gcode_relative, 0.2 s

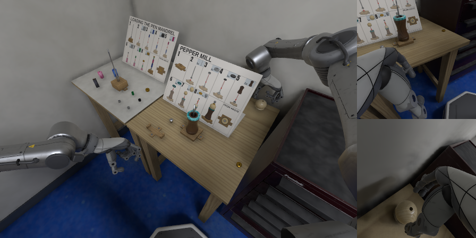R 692 -513 73, 0 0 -100, -41 -91 0, 69, tips 12 9 134, 26 94 136, 7 94 135, -11 43 71. L 400 144 63, -39 -28 -88, -59 81 0, 27, tips 15 -21 122, 17 -81 123, 7 -47 80, -11 -43 71. Base. Camera 133 -8 624, 64 -7 -76, -11 -99 0

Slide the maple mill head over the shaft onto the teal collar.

T1 G91 G1 X0.3 Y0.0 Z-16.9 A0.0 B0.0 C0.0 S69.3
T2 G91 G1 X0.0 Y0.0 Z0.0 A0.0 B0.0 C0.0 S27.5
